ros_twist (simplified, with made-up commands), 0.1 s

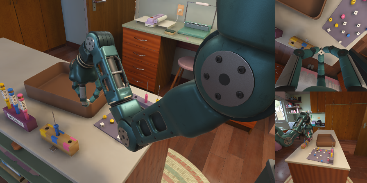R 466 -269 173, 0 -1 -100, -98 22 0, 13, tips 0 -14 152, 13 8 152, -13 7 152. Base. Camera 158 244 614, 20 -80 -56, -96 -28 6

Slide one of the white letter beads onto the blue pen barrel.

twist: {linear: {x: 0.162, y: 0.153, z: 0.043}, angular: {x: -0.04, y: 0.03, z: 0.71}}
gripper: {position: 0.000}
thumb: {thumb_x: 0.000, thumb_y: 0.000, thumb_z: 0.000}
index: {index_x: 0.000, index_y: 0.000, index_z: 0.000}
middle: {middle_x: 0.000, middle_y: 0.000, middle_z: 0.000}
cmd_vel: {linear: {x: 0.000, y: 0.000}, angular: {z: 0.00}}
